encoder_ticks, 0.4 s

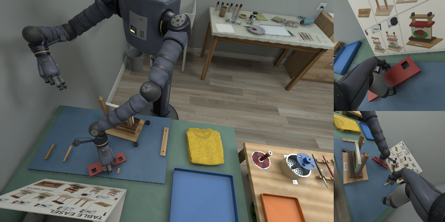R joints 54 33 -41 96 75 -83 -22, 555 -116 328, 0 0 -100, 38 92 0, 44, tips 15 17 125, 24 76 126, 7 76 125, -10 40 66, -22 39 60. L joints 61 14 -95 42 43 -67 116, 659 232 34, 4 -9 -99, -41 -91 7, 50, tips 16 -14 125, 23 -79 125, 6 -79 125, -10 -40 64, -21 -39 58. Torso joints 783. Base. Camera 739 629 922, -51 -33 -80, -61 79 6
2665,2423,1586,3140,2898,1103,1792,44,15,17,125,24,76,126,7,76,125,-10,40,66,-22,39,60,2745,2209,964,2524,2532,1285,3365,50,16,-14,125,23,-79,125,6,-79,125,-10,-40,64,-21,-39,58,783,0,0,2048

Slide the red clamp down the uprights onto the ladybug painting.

2666,2424,1586,3142,2898,1102,1794,44,15,17,125,24,76,126,7,76,125,-10,40,66,-22,39,60,2797,2300,929,2765,2532,1189,3433,35,18,-47,116,22,-59,122,5,-60,120,-10,-40,59,-20,-39,54,782,0,0,2048
